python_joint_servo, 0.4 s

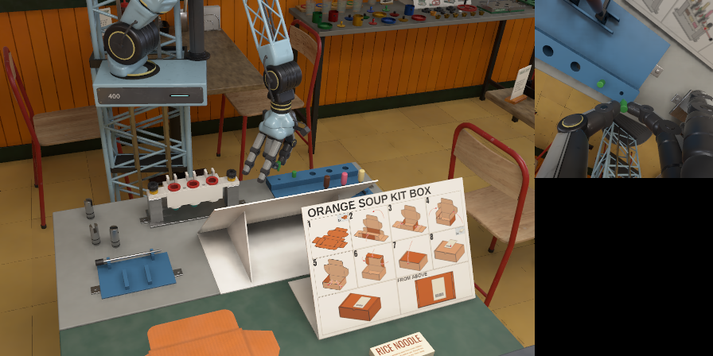R joints -67 33 -16 121 20 28 84, 380 447 895, -1 0 -100, 68 -73 -1, 7, tips 0 -17 175, 30 111 168, 0 14 177, -30 111 168. Torso joints 526. Base. Camera 1815 248 1786, -83 10 -55, 9 100 3
arm.servo_j([-1.177, 0.584, -0.278, 2.110, 0.341, 0.490, 1.459])
arm.gripper.move(0.007)
arm.move_thumb(0.000, -0.017, 0.175)
arm.move_index(0.030, 0.111, 0.168)
arm.move_middle(0.000, 0.014, 0.177)
arm.move_ring(-0.030, 0.111, 0.168)
torso.move(0.526)
base.move(0.000, 0.000, 0.000)

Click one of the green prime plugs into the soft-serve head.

arm.servo_j([-1.103, 0.424, -0.287, 2.148, 0.216, 0.596, 1.256])
arm.gripper.move(0.000)
arm.move_thumb(0.000, 0.003, 0.165)
arm.move_index(0.030, 0.107, 0.170)
arm.move_middle(0.000, -0.017, 0.161)
arm.move_ring(-0.030, 0.100, 0.174)
